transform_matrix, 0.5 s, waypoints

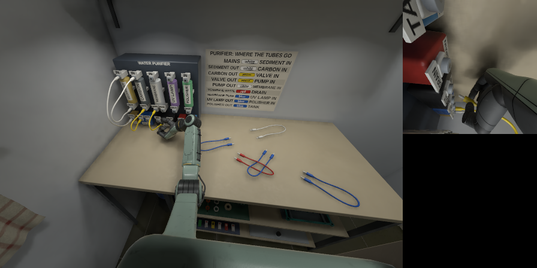R 363 -730 79, 89 -45 10, 25 28 -93, 0, tips 22 40 127, 25 67 130, 8 52 87, -14 49 78. Base. Head -84 43. Camera 38 -83 626, 7 -73 -68, -100 -10 0
matrix: -0.392 0.245 0.887 0.363 -0.848 0.278 -0.451 -0.730 -0.357 -0.929 0.099 0.079; gripper: 0.000; thumb: 0.022 0.040 0.127; index: 0.025 0.067 0.130; middle: 0.008 0.052 0.087; ring: -0.014 0.049 0.078
base: 0.000 0.000 0.000
head: -1.472 0.749

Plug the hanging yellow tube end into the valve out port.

matrix: -0.393 0.244 0.887 0.363 -0.848 0.277 -0.452 -0.730 -0.356 -0.929 0.098 0.079; thumb: 0.026 0.067 0.112; index: 0.030 0.043 0.112; middle: 0.008 0.053 0.079; ring: -0.014 0.049 0.072
